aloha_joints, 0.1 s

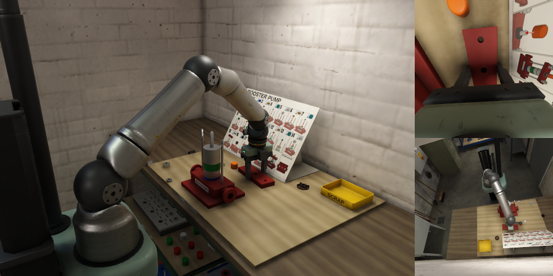R joints -13 51 4 79 -4 51 -67, 638 170 27, 0 0 -100, 100 -8 0, 58. Torso joints 486. Base. Camera -92 -689 597, 48 80 -35, 85 -52 -1
[-0.228, 0.884, 0.078, 1.372, -0.074, 0.883, -1.166, 0.53, 0.486, 0.000, 0.000, 0.000]

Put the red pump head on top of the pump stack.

[-0.227, 0.872, 0.079, 1.375, -0.074, 0.891, -1.166, 0.43, 0.486, 0.000, 0.000, 0.000]
